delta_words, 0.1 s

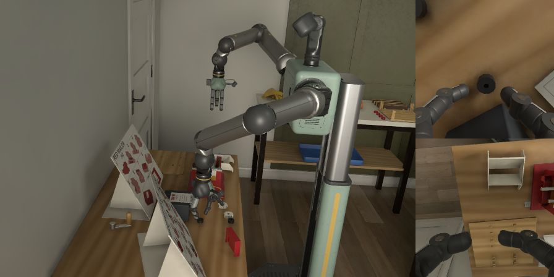R 79 600 2092, 0 100 0, -3 0 -100, 27, tips 0 -23 129, 23 102 129, 0 21 130, -23 102 129. L 23 866 1466, 0 100 0, -65 0 -76, 36, tips 0 28 145, 23 -103 129, 0 -26 147, -23 -102 129. Base. Camera 909, 2 35 94, 100 -6 0

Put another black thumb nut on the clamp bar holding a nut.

R right 0 close 1t500500500i500499501m500500500r500499501 L left 2 down 6 open 1t500500499i500501501m500500500r500500500 B500500500
